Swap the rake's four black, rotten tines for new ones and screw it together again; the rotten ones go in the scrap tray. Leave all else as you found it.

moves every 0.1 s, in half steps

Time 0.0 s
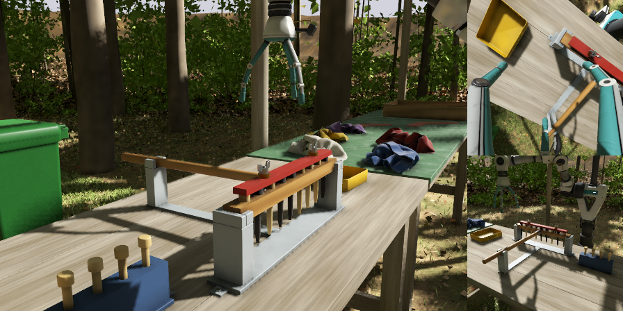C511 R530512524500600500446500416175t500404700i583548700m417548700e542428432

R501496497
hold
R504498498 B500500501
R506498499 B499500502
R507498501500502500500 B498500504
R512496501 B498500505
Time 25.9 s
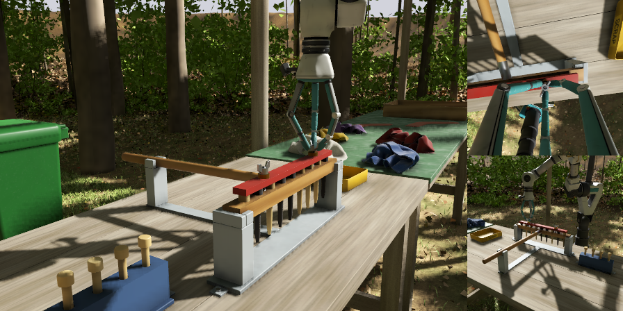C511 R546536484500600500596500529015t500487700i511507700m487508700e553413406

R503488497t500506498i493495497m508495497
R503486497t500511496i488492494m514492494
R503486497i487491494m513492494
R504488498m512492495
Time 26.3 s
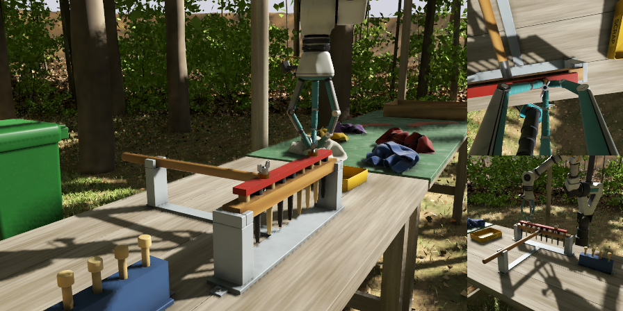C511 R546535484500600500596500529012t500488699i510506699m489508699e553413405

R502490499i488493495m511491495
Rm511491496
hold
hold
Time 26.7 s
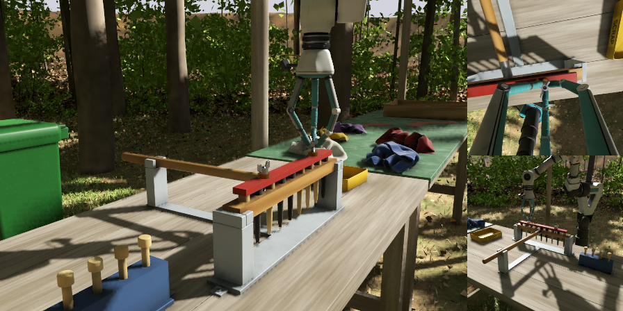C511 R546534484500600500596500530012t500488699i510506699m489507699e553412405

R502482499500508500500
R497468503500514500500
R480466515500526500500
R466476528500534500500
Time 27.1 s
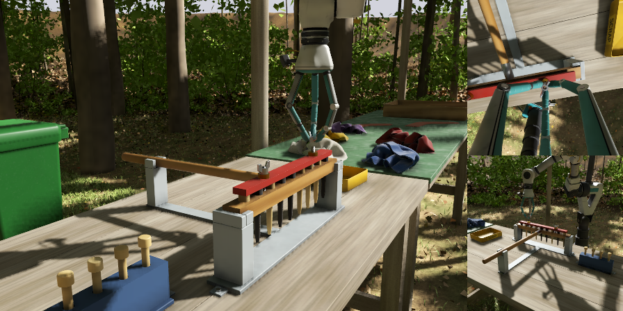C511 R545530485500600500597500524012t500488699i509506699m489507700e552413403

R454496540500542500500
R448518545500548500500i488494496m511490495
R444546546500556500500
R443576549500566500500
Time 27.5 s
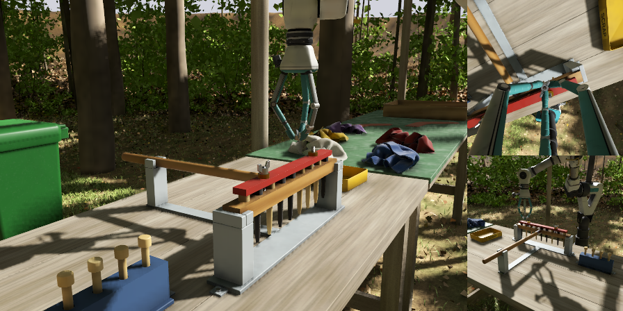C511 R537532492500600500600500499012t500488699i509506699m488507700e544421407

R441600550501576502500
R440616552503584501500
R439626551503588501500t500511496i489493495m513491494
R441630550503590501500t500512496i487492495m515490494
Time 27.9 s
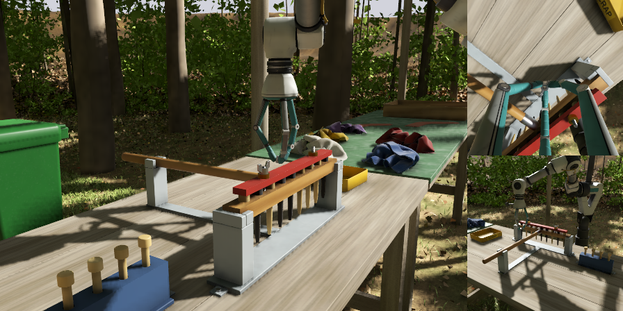C511 R527549500501600500591499458012t500488699i509506699m488506700e534436415

R444632546501590502500t500513496i485491494m517489493
R450630541501588502500t500514495i484490493m517488492
R465618530501572502500
R478600520501554502500i485490493
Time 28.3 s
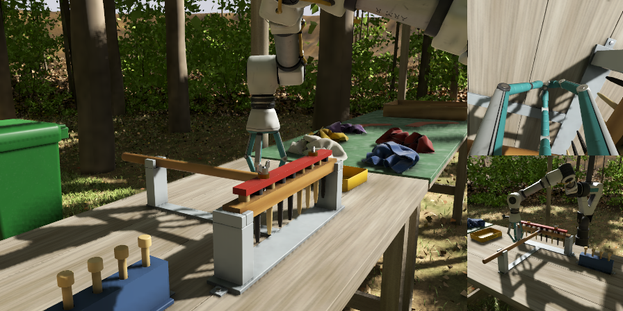C511 R518570507501600500562499422011t500488699i509506699m488507699e527454424

R491572508
R499546503
R502524499503506501500
hold
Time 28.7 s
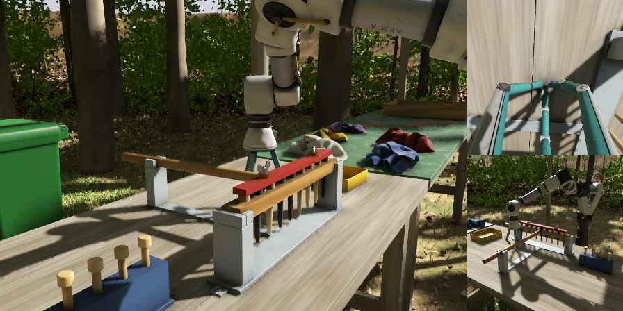C511 R517580508501600500551499414011t500488699i509506699m488506699e526461427

hold
hold
hold
Rt500507498i492495497m509494497
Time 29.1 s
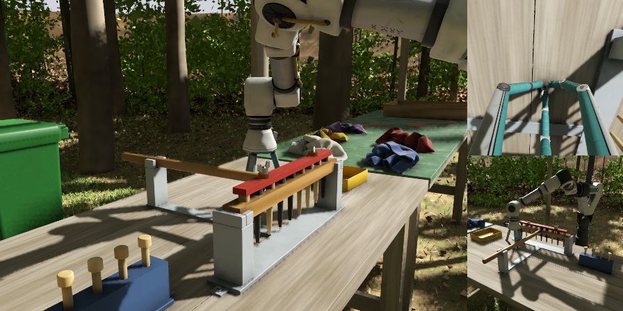C511 R517580508501600501551500414011t500488699i509506699m488507699e526461427

Rt500501500i500500501m500500501
R501494497t500499500i501500500m499500500
Rt500499500i501501500m498501500
Rt500498499i502501499m498501499
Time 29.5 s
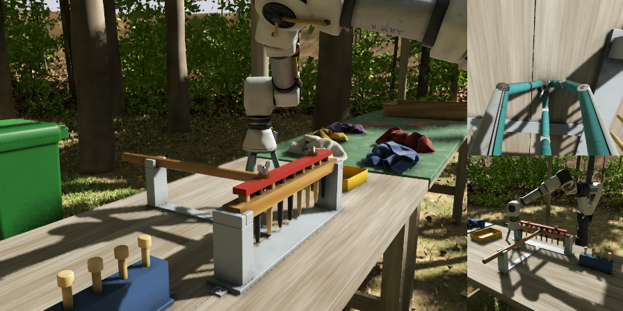C511 R517580508501600500551500414015t500486699i510507700m487508700e526461426

R502492499t500498499m498501499
R504484498t500491500i509504500m493504500
R504472498t500491501i509505500m493504500
R504458498i508504500
